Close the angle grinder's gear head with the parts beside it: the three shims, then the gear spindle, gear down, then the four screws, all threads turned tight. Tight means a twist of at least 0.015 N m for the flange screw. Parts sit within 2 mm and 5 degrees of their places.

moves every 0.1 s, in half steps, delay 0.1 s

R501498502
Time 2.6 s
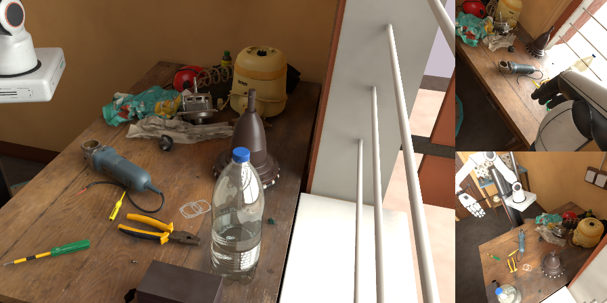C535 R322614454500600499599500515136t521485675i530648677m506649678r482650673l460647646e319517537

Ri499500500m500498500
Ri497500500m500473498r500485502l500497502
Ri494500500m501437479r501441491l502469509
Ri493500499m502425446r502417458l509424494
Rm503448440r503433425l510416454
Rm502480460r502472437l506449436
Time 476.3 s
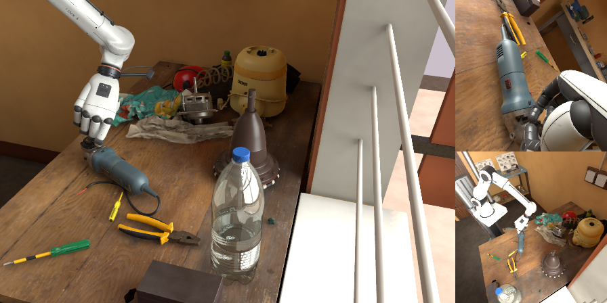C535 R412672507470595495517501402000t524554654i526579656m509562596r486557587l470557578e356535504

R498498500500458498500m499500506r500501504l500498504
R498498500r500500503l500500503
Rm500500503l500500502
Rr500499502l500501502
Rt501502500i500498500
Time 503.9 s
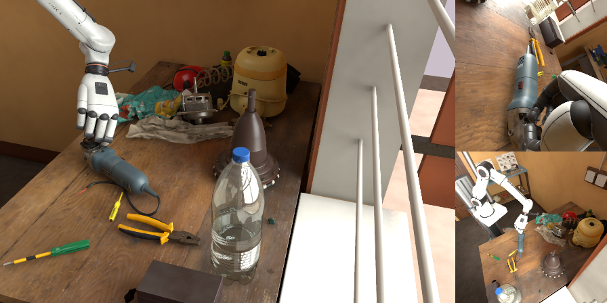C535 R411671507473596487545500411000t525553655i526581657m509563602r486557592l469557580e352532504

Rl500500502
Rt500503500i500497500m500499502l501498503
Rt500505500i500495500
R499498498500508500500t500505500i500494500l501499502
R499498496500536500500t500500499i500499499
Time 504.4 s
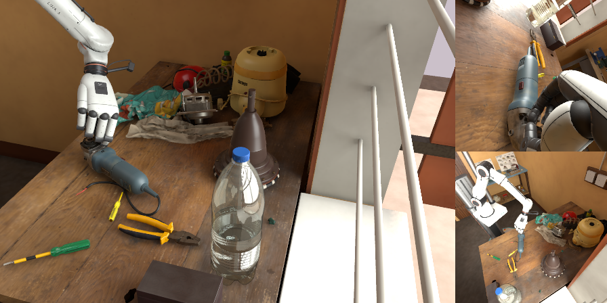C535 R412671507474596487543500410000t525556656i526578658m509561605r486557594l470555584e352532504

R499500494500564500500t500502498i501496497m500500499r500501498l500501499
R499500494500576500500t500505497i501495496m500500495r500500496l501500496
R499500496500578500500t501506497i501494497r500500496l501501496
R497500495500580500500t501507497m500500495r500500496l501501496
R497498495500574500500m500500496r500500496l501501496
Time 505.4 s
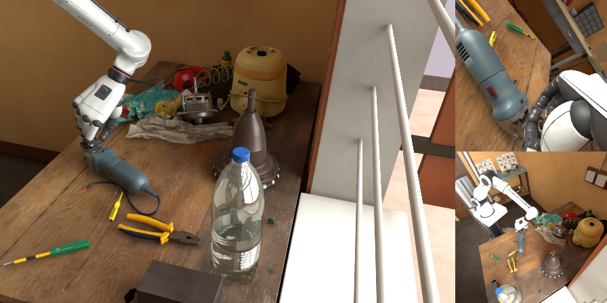C535 R411671507473596513456500410000t524556655i526577657m509562593r486557583l470558575e366543499

Rt501505497i501496497m500501498
R499500498500498498500t500502499i500498499m500500501r500500501l500500501
R500500498500490498500t500499500i500501500m500499502r500499502
R500498500500464500500t500498500m500499502
R500498500500436500500i500503500
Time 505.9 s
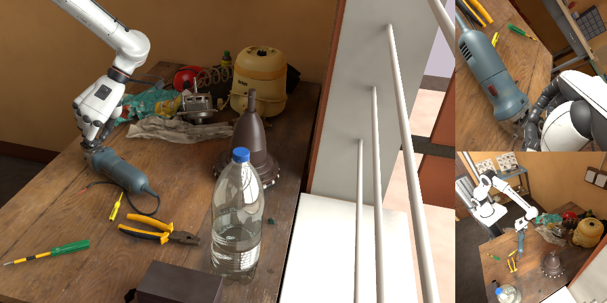C535 R412672507472596510468500405000t524555655i526578657m509562593r486557583l469558575e365542500

R498498501500424500500t500498500m500500503r500500502l500499502
R499498504500422500500m500501505r500499503
R499498504500420500500m500500509l501497505
R497496503500424498500m500500503r500500503l501498505
R498496501499454498500m500500503r500500503l501498504
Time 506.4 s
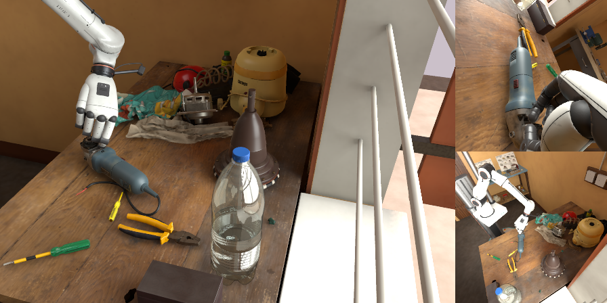C535 R412672507472595489539501408000t524553655i526580657m509561601r486556587l470555580e353533504

Rm499500503r500500503l500500503
R498498500500498498500r500500503l500500503
Rm500500503r500500503
R499498498m500501502r499500503l501500502
hold
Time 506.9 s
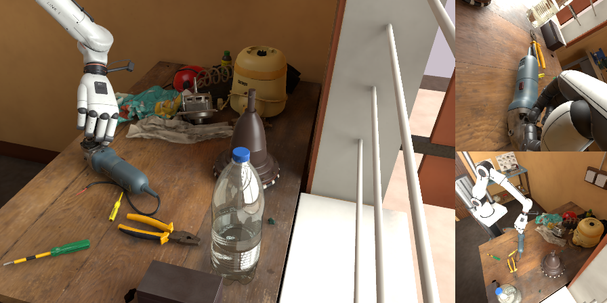C535 R412671507474596487546500411000t524553655i526581657m509561604r486556592l470555584e352532504

Rr500501502
Rt500505500i500495500m500500501r500501501
R499500498500504500500
R499500498500522500500t500505500i500494500
R499498496500550500500t500501499i500498499
R499498494500570500500t501503498i501496497m500500498r500500498l500501498
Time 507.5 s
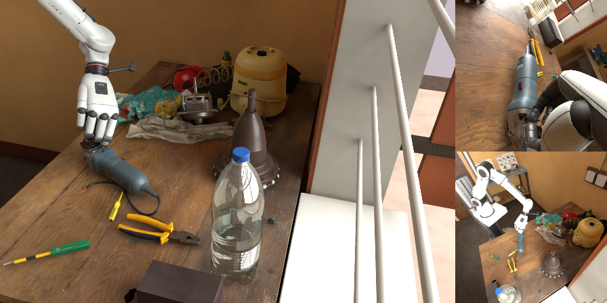C535 R412671507473596490534500406000t524556656i526578658m509562605r486557594l470555585e355535504

R497500493500578500500t501505496i501494495m500499495r500500496l501500496
R497500495500580500500i501494496r500500496l501501496
R497500495502580500500t501507496i501493496m500500495r500500496l501501496
R499498496501562502500t501507497m500500495r500500496l501501496
R499498498501530502500m500500496r500501496
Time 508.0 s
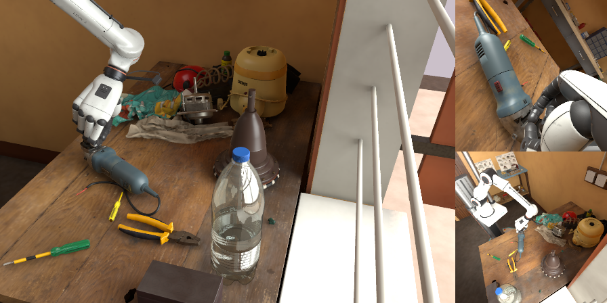C535 R412672507474596510463500407000t524556655i526577657m509561599r486557588l470557579e366543500

Rm500500496r500501496l500501497
Rm500500496r500501496l500501497
Rm500500496r499501496l500501497
Rt501503498i501497498m500500499r500500499l500500499
R499498498500496500500t501500500i500499500m500500503r500500502l500499502
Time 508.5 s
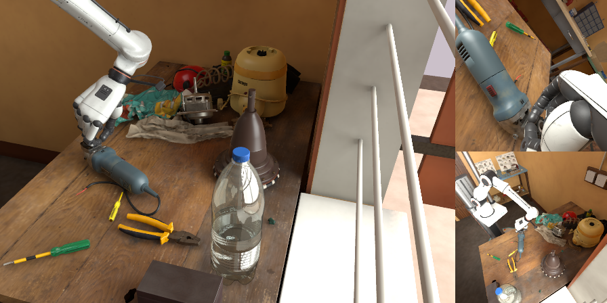C535 R412672507474596513456500410000t524556655i526577657m509561592r486558582l470558574e366543499

R499498498500478500500t500499500i500501500m500500503
R498498500500448500500t500498500i500502500r500500502
R500498502500428498500t500498500i500503500
R499498504500422498500m500500503r500500503l501500502
R500498502500422500500m500499505l500500504
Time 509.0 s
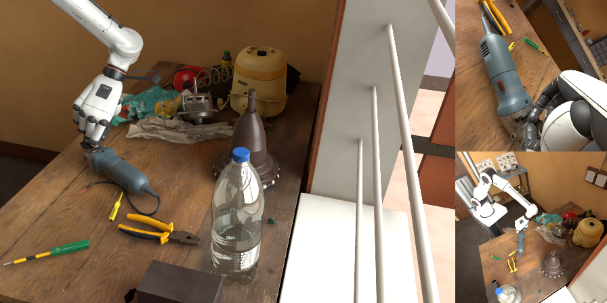C535 R412672507471596502496500400000t524554655i526580657m509561595r486557585l469557577e359538503

R500498502498420500500m500498505r500500503l500500504
R498498501499438498500m500500503r500500503
R496498501500470498500m500500503r500500503l500500502
Rr499500503l500500502
Rm499501503r499500503
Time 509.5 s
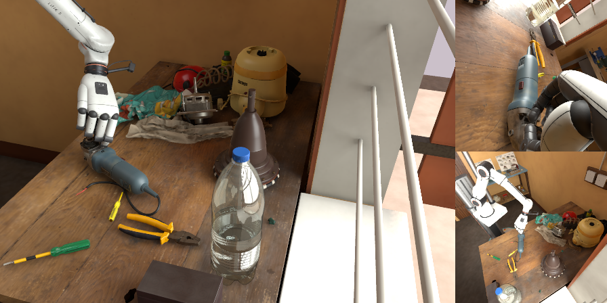C535 R412672507474596487546500411000t525553655i526580657m509560602r486557590l469557582e352532504

Rr500500503l501499502
Rt500505500i500494500m500502503
R499498498500504498500m500501502
R499498498500522498500t500505499
R499498496500550500500t500501499i500498498
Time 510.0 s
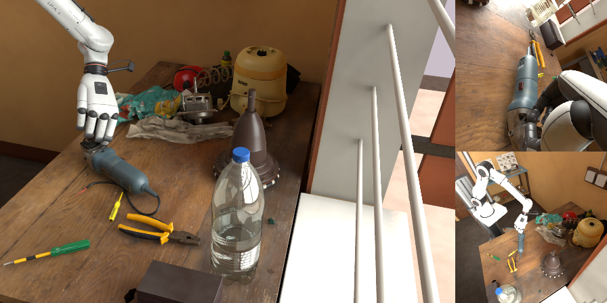C535 R412671507474596489539500408000t524556656i526577658m509561605r486557593l470556584e353533504

R499500496500572500500t500503497i501495496m500500497r500500498l500500498
R499500494500580500500t501505496i502493495m500499495r500500496l501500496
R499500496500578502500t501506497m500500495r500500496l501501496
R497500495501580502500i501494497m500500495r500500496l501501496
R497498495502562500500m500500495r500500496l501501497
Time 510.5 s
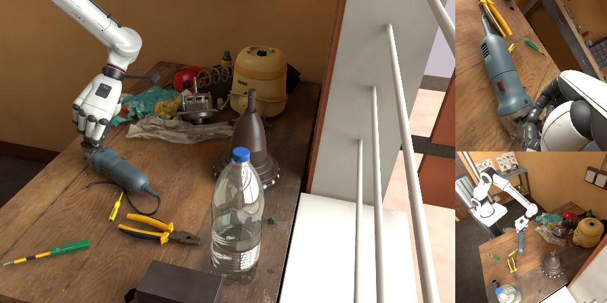C535 R412672507473596508468499405000t524555655i527577657m509561599r486557589l470557580e365542501

R499498496502528500500m500500496r500501496l500501497
Rm500500496r499501496l500501497
Rt501506497i501495497m500500496r499501496l500501497
R498498500500500500500t501504498i501497498m500501496r500501496l500501497
Rt501503498m500502498r500502498l500500499
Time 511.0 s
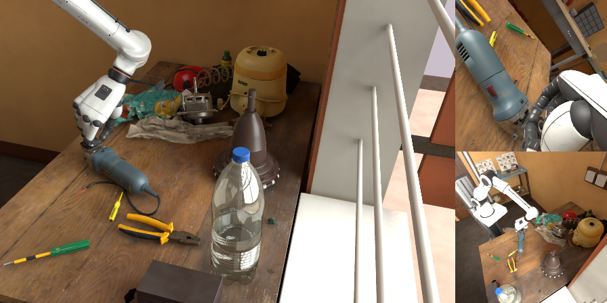C535 R412671507474596512456500410000t524555655i527577657m509562592r486558582l469559574e366543499

Rm500501501r500502500l500500501
R499498498t500502499i500499499m500500501r500500501l500500501
R499498498500496500500t499500500i499500500m500499500r500499500
R500498498500478500500t500499500i500501500l500500499
R500498500500450500500t500498500i500502500
R500500502500430500500t500497500i500503500
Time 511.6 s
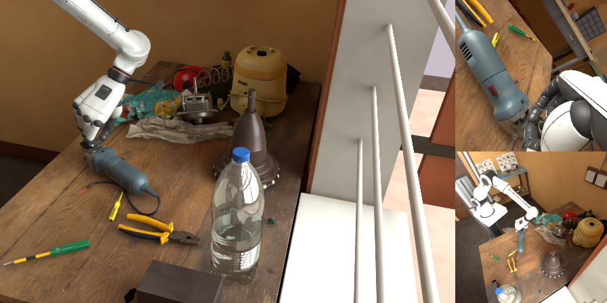C535 R412671507472596509468500405000t524555655i526577657m509562592r486559582l469559574e364541501

R498500501500420500500t500499500m500499505r500499503l501500502
R500498502500418498500m500500509r500500505l500499502
R497496503500422498500m500500509r500499504l501497505
R498496501500440500500m500500503r500500503l500499504
R498498501500470498500m500500503r500500503l501500503
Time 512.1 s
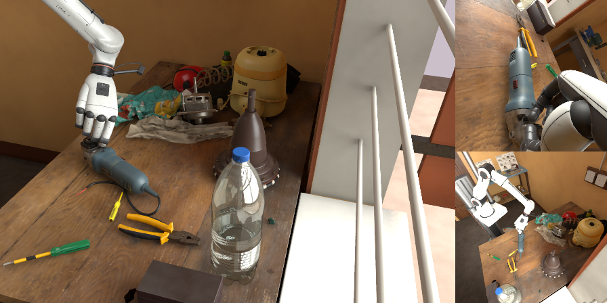C535 R412672507472595489539501408000t524553655i526580657m509561601r486558587l469556578e353533504

Rm500500503r500500503l501500502
Rr500500503l500500502
Rm499501503r499500503l500500502
Rt500505500i500495500r499499504l501499504
R499498496500504500500l501499503
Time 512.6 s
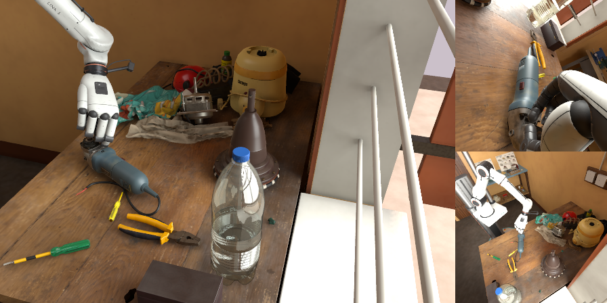C535 R412672507474596487546500411000t524554655i526580657m509562605r486558591l469556582e352532504

R499498496500522500500t500505500i500494500r500500502
R499498496500550500500t500501498i500498498
R499500496500572500500t501503497i501496497m500500498r500501497l500500498
R499500494500580500500t501505496i501494495m500500495r500500496l501500496
R497498493500580500500t501506497r500500496l501501496
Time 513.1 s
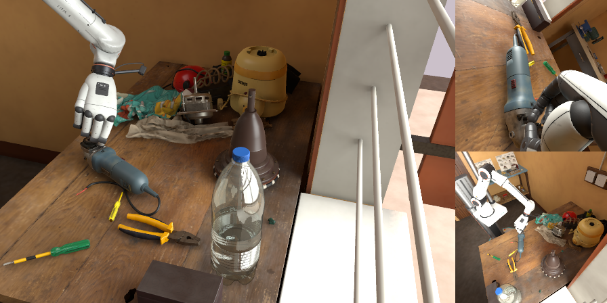C535 R412672507472596498506500400000t524556655i526577657m509562604r486557592l470556583e360538503

R497498495501578502500t501507497i501494497m500500495r500500496l501501496
R497498495501562502500m500500496r500500496l501501496
R499500498502530500500m500500496r500501496
Rm500500496r500501496l500501497
Rm500500496r500501496l500501497
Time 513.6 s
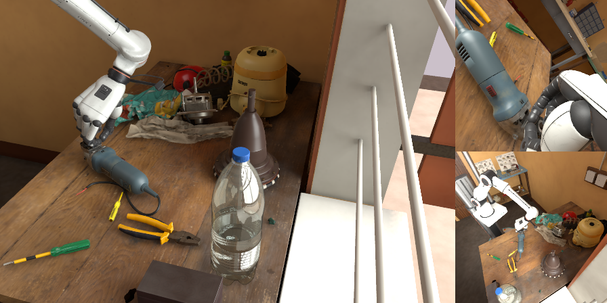C535 R412671507474596513456500410000t524555655i526577657m509562596r486558586l470557577e366543499

Rm500500496r500501496l500501497
Rm500500496r500501497l500501497
Rt500503498i500497498m500500499r500500499l500500499
R499500498500498500500t501500500i500499500m500500503r500499502l500499502
R499500498500478500500t500499500i500501500m500500503
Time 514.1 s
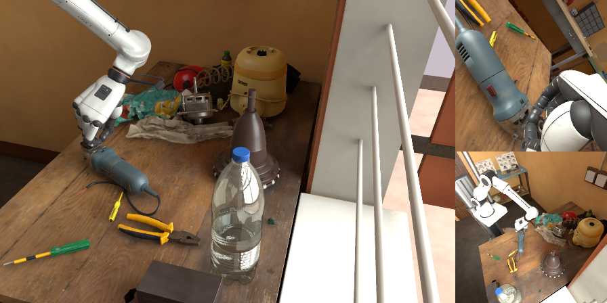C535 R412671507474596513457500410000t524555655i526577657m509562591r486558581l469558573e366543499

R500498500500448500500t500498500i500502500
R500498502500428500500t500498500i500503500
R499498504500422500500t500499500m500500503r500500503l501500502
R500496502500420500500m500498505r500500505l501498504
R498496501499418498500m500497506r500500505l501497504
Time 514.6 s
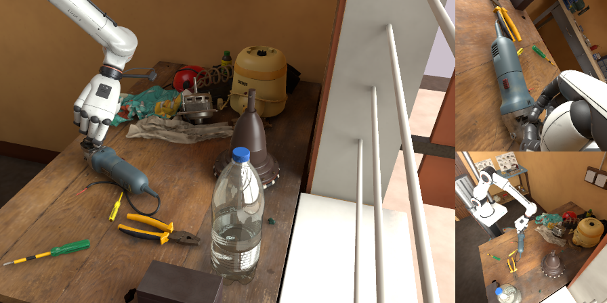C535 R412672507470595497511501401000t524553655i526580657m509562596r486557585l469557577e357536504

R498496501499438498500m500498505r499501505l501498504
R498498501500472498500m500500503r500500503
Rm500501503r500500503l501500502
Rr500500503l500500502
Rm500501502
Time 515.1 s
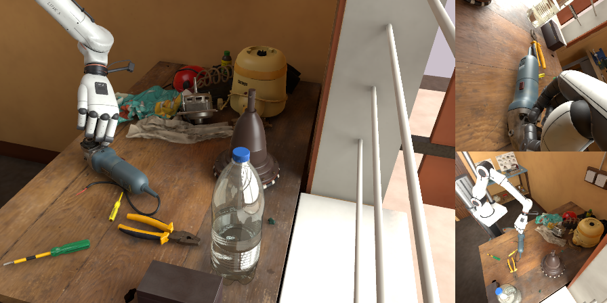C535 R412672507474596487546500411000t524553655i526580657m509560603r486557592l470555583e352532504

Rt500505500i500494500m500502503l500501502
R499498498500504500500
R499498498500522500500t500505500r500499500
R499498496500552500500t500501499i500498498m499501500
R497500495500572500500t500503497i501495496m500500497r500500498l500500498
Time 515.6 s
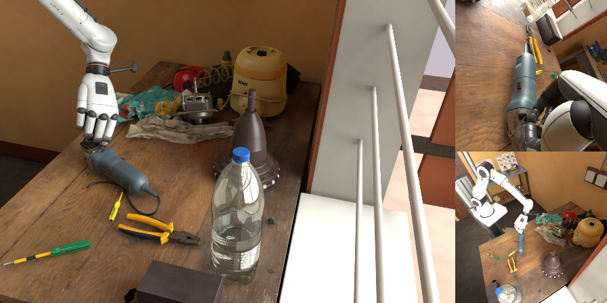C535 R412671507472596492527500404000t524556656i526577658m509562605r486557594l470555585e355535504

R497500493500576500500t501505496i502493495m500499495r500500496l501500496
R499498496500578500500m500500495r500500496l501501496
R499498496500580500500t501507497i501494497m500500495r500500496l501501496
R499498496502562500500m500500496r500500496l501501496
R499498496501530502500m500500496r500501496
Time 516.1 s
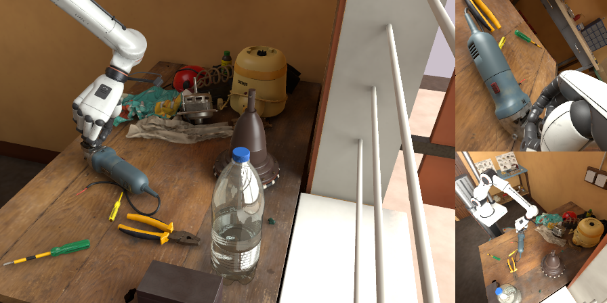C535 R412672507474596511459500409000t524556655i526577657m509562598r486557587l470557579e366542500

R499498498m500500496r500501496l500501497
Rm500500496r500501496l500501497
Rm500500496r499501496l500501497
R499498498500498498500t501503498i501497498m500500499r500500499l500500499
R499498498500496498500t501500500i500499500m500500503r500500503l500499502
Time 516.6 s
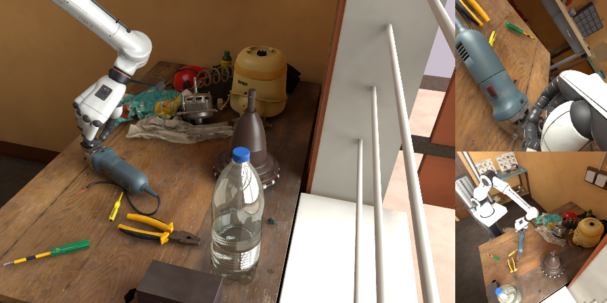C535 R412672507474596512456500410000t524556655i526577657m509562592r486558582l470558574e366543499

R498498500500478500500t500499500i500501500m500500503r500499503
R500498500500448500500t500498500i500502500r500500502
R500498502500428500500t500497500i500503500
R500498502500422500500t500498500m500500503r500500503l501500502
R500498502500420500500m500500507r499501505l501499506
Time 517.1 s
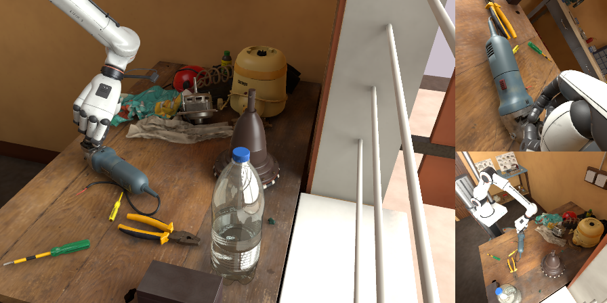C535 R412672507470596499503500400000t525553655i526580658m509562596r486557586l470557577e359538503

R498498501500418498500m500500507r499501505
R495498503500438498500i500500499m499500506r500500503l500499505
R496498501500470498500r500500503
Rm500500502
Rm500501502r500499502
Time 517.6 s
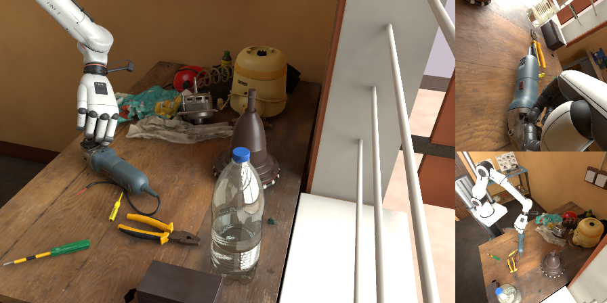C535 R411672507474596487546500411000t524553655i526580657m509561604r486558592l470555584e352532504

hold
R499498498500502500500t500506499i500495500
R499498498500504500500
R500498498498522500500t500505500i500495500
R499498496498552500500t500500499i500498499
R499500494500572500500t501502498i501496497m500500498r500500498l500500499
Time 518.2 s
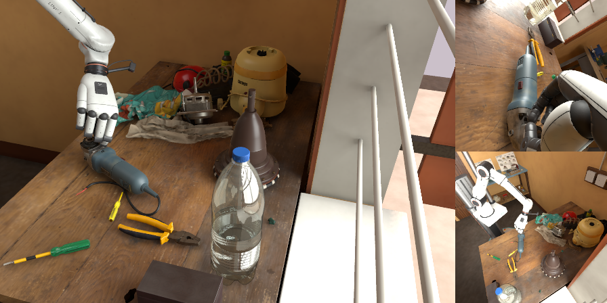C535 R412671507473596489534499406000t524556655i526578658m509562605r486557593l470555584e355535504

R499500494502578500500t501504497i501494496m500499495r500500496l501501496
R499500496502580500500t501506497r500500496
R497500495500580500500m500500495r500500496l501501496
R497498495500560500500m500500495r500500496l501501497
R497498497501530502500m500500496r500501496l501501497
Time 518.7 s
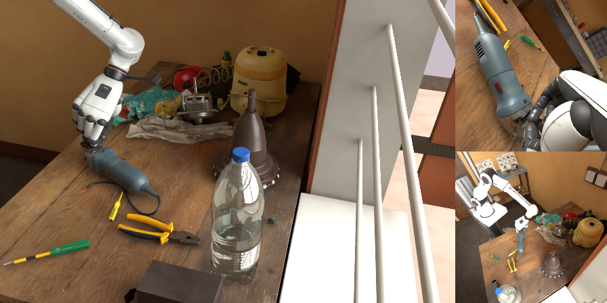C535 R412672507474596510462499407000t524555655i526577657m509562599r486557588l470557579e365542500

Rm500500496r500501496l500501497
Rm500500496r500501496l500501497
Rm500500496r500501496l500501497
R499498498500498500500t500503499i500497499m500500499r500500499l500500499
R499500498500496498500t500500501i500499500m500500503r500500502l500499502
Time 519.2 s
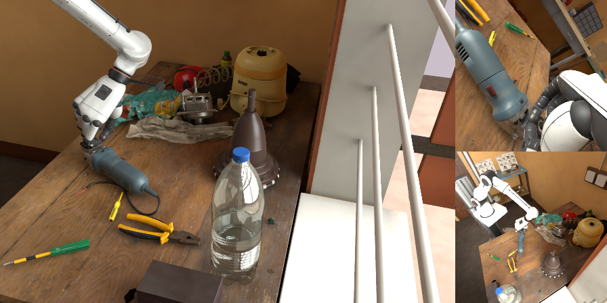C535 R411671507473596512456499410000t525555655i526577657m509562592r486558582l470558574e366543499

R500500500500478498500t500499500i500501500m500500503r500499503
R500498500500450500500t500498500i500502500r500500502
R500498502500428500500i500503500
R500498502500422500500m500500503r500500503l500500502
R500498502500420500500m500502505r499501505l500500504
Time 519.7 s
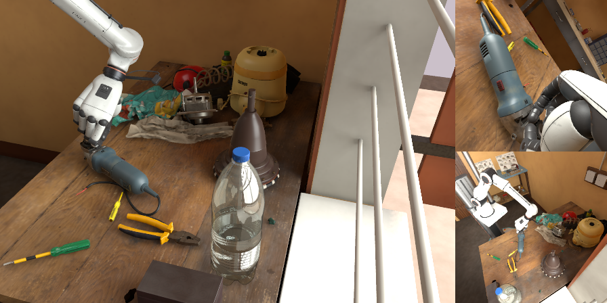C535 R412672507471596501496500400000t524554655i526579657m509562595r487557585l469557577e359538503

R500498502500418498500m500501506r499501505l500500504
R498496501500438498500m499501505r499501504
R496496501499472498500r500500503l500500502
R498498500m500500503
Rr500499502l501499502
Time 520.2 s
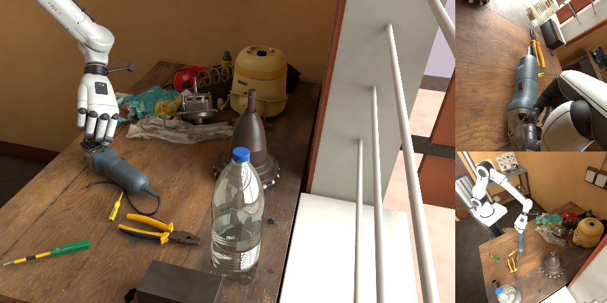C535 R412671507474596486546500411000t524553655i526580657m509563603r486558592l469557582e352532504

Rm500499502
hold
Rt500505500i500494500l501499501
R499498498500504500500
R499498498500522500500t500505499
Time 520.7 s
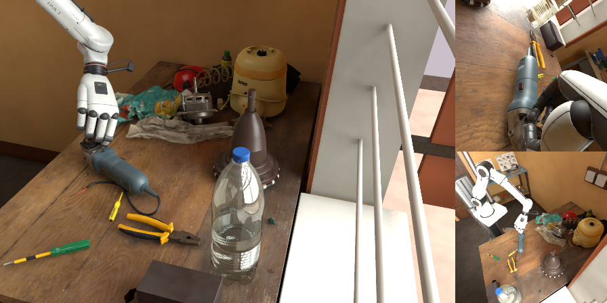C535 R412671507474596486545499411000t524556655i526577658m509561605r486557594l470555584e352532504

R499500496500552500500t500501498i500497497
R499500494500570500500t500503497i501495496m500500497r500500497l500500498
R499500494502578500500t501506496i502493495m500500495r500500496l501500496
R497498495502580500500i501494497r500500496
R497498495500580500500m500500495r500500496l501501496
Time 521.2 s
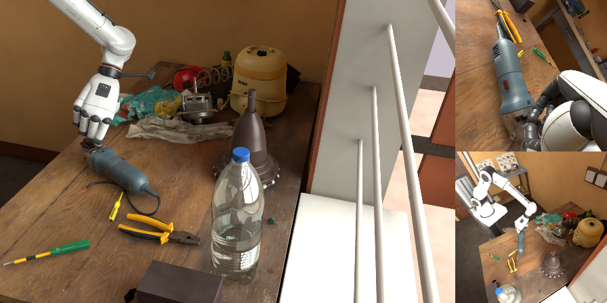C535 R411672507472596504483500401000t524555655i527577657m509562600r486557590l470556581e362540502

R497498495500562500500m500500496r500500496l501501496
R499500498502528500500m500500496r500501496
R499500498502506500500m500500496r500501496l500501497
Rm500500496r500501496l500501497
Rm500500496r500501496l500501497
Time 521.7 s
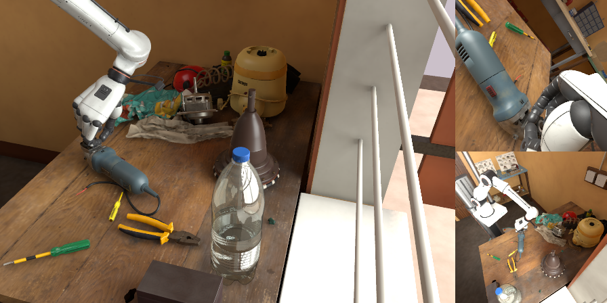C535 R412672507474596512456500410000t524555655i526577657m509562593r486558584l470557575e366543499

Rt501503498i501497498m500500499r500500499l500500499
R498498500500496500500t501500500i500499500m500500503r500499503l500499502
R498498500500478500500t500499500i500501500m500500503r500499503
R500498500500450500500t500498500i500502500r500500502
R500498502500428500500t500497500i500503500
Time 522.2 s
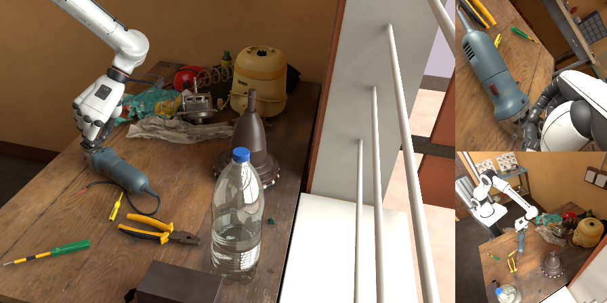C535 R411672507472596507474500403000t524554655i526578657m509562595r486557585l469557576e364541501

R500498502500422500500t500499500m500500503r500500503l501500502
R500498502500418500500m500498505l501498504
R500498502500418500500m500498505r500500503l501498504
R497498503500438498500m500499505r500500503l500498503
R496498501500472498500r500500503l500500503
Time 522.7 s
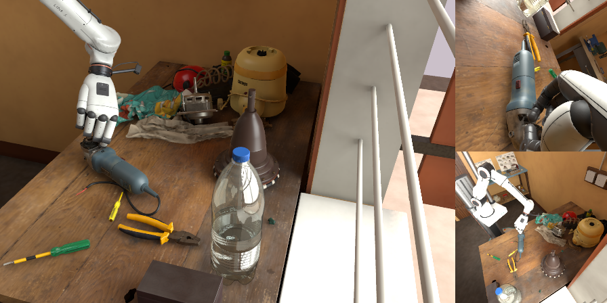C535 R412672507473595488543501410000t524553655i526580657m509560601r487557589l470554581e353533504

Rm500501503r499500503
Rr499500503l500501502
Rm499501502r500500503l500501502
Rm499501502
Rm500501502
hold
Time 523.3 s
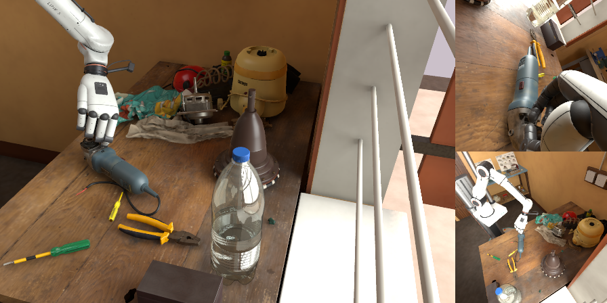C535 R411672507474596487545500411000t524553655i526580657m509561605r486557594l469556584e352532504

Rt500502500i500497500
Rt500505500i500494500
R500498498500506498500t500505500
R501498496500534498500t500504500i500499499
R499498496500562500500t501502498i501497497m500500499r500500499
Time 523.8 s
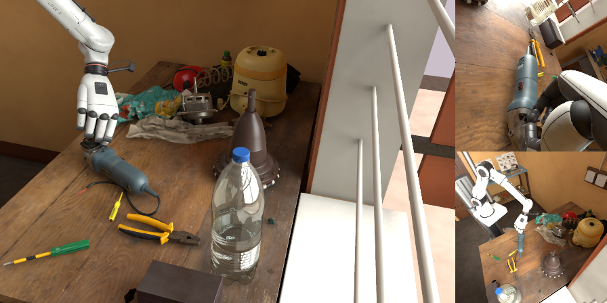C535 R412672507473596490535500406000t524556656i526577658m509561605r486557594l470556584e354534504

R499500496500574502500t501504497i501495497m500500496r500500496l501500497
R499500494500578500500t501505496i501493496m500499495l501501496
R497498493500580500500i501494497m500500495r500500496
R497498495502578500500t501507496i501494497m500500495r500500496l501501496
R499498498501548502500m500500495r500500496
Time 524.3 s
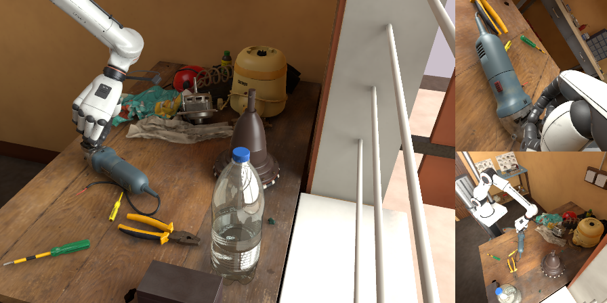C535 R412672507474596510464500407000t525555655i526576657m509561599r486557588l470557580e365542500

R499498498501518502500m500500496r500501496l500501497
Rm500500496r499501496l500501497
Rt501506497i501495498m500500496r499501496l500501497
Rt500504498i500497499
R498498500500498500500t500502499i500499499m500500501r500500501l500500501
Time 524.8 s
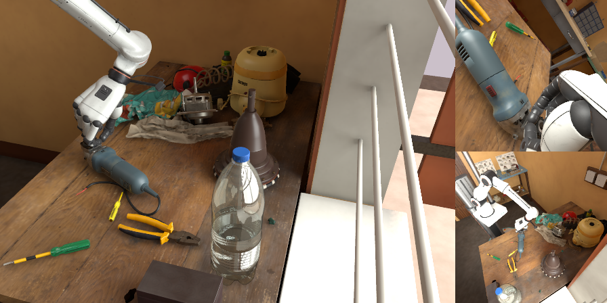C535 R412672507474596513456500410000t525555655i526576657m510561592r486558582l469558575e366543499

R498498500500492500500t500499500i500501500m500500503r501500502
R498498500500468500500
R500498500500438500500t500497500i500502500r500500501
R500498502500422498500t500498500i500503500m500500503r500500502l500499502
R499498504500422498500m499501505r499500505
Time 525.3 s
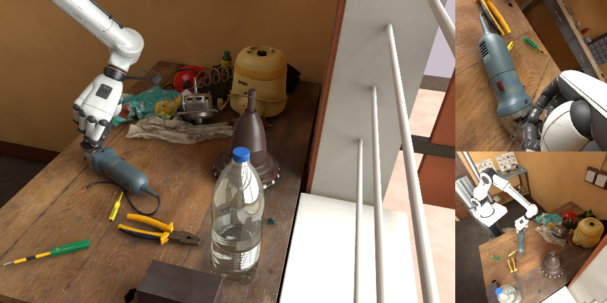C535 R412672507471596502495500400000t525553655i526579657m510561595r487557585l469558577e361539503

R497498503500420500500m499501505r499501505l500499502
R498498501500424500500m499502505r499501505l500500502
R498498501500450498500t500501500m500500503r500500503l500500502
R498498500499480498500m500500503r500500503l500500502
Rm500500503r500499502l500500502
